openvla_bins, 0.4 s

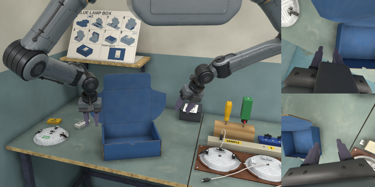R 198 72 1221, -36 75 55, 92 19 34, 50. L -220 133 1164, -2 87 50, 100 1 3, 32. Base. Camera 687, 1 -93 -36

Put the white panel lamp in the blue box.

128 128 128 128 128 128 135 68 128 104 119 170 144 103 128 128 128
